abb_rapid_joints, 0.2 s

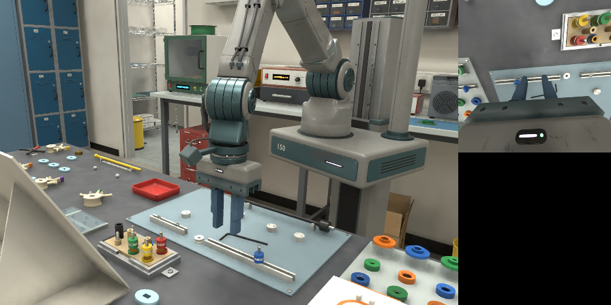R joints -14 47 14 93 -16 42 19, 573 226 82, 1 0 -100, 29 -96 1, 30. Torso joints 544. Camera 922 724 385, -56 -79 -27, -82 57 2
MoveAbsJ [-14.0,47.1,14.3,92.9,-16.4,41.5,19.3], vmax, fine, tool0;
g_MoveTo 29.6;
Set_torso [544.3];

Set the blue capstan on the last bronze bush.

MoveAbsJ [-18.2,45.7,13.7,96.9,-16.2,38.9,23.8], vmax, fine, tool0;
